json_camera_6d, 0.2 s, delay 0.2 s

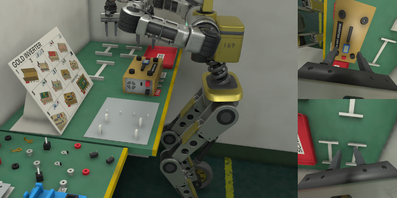R -209 -364 1853, -3 88 48, -99 5 -15, 37. L -15 -256 1571, -4 88 48, -98 -12 13, 60. Base. Camera 710, 3 -88 -48
{"right": {"position": [-0.209, -0.364, 1.853], "rotation": [0.152, 0.477, -0.866, -0.988, 0.047, -0.148], "gripper": 0.037}, "left": {"position": [-0.015, -0.256, 1.571], "rotation": [-0.173, 0.468, -0.866, -0.984, -0.115, 0.135], "gripper": 0.060}, "base": [0.000, 0.000, 0.000]}

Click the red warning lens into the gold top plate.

{"right": {"position": [-0.209, -0.364, 1.853], "rotation": [0.152, 0.477, -0.866, -0.988, 0.046, -0.148], "gripper": 0.037}, "left": {"position": [-0.017, -0.244, 1.573], "rotation": [-0.174, 0.464, -0.868, -0.984, -0.114, 0.136], "gripper": 0.060}, "base": [0.000, 0.000, 0.000]}
